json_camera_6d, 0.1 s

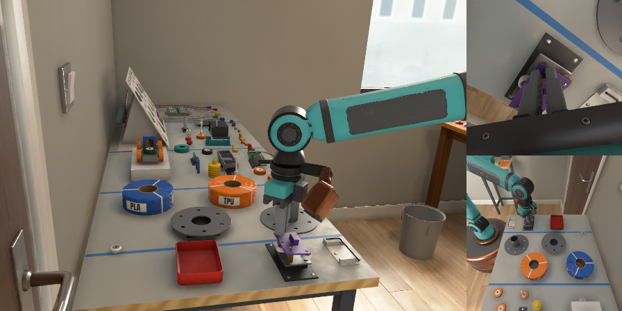R 105 158 881, -4 95 32, 51 -26 82, 7. Base. Camera 494, 4 -95 -32
{"arm": {"position": [0.105, 0.158, 0.881], "rotation": [-0.860, -0.195, 0.471, 0.508, -0.255, 0.823], "gripper": 0.007}, "base": [0.000, 0.000, 0.000]}

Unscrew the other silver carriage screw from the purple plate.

{"arm": {"position": [0.105, 0.157, 0.880], "rotation": [-0.887, -0.180, 0.426, 0.461, -0.265, 0.847], "gripper": 0.017}, "base": [0.000, 0.000, 0.000]}
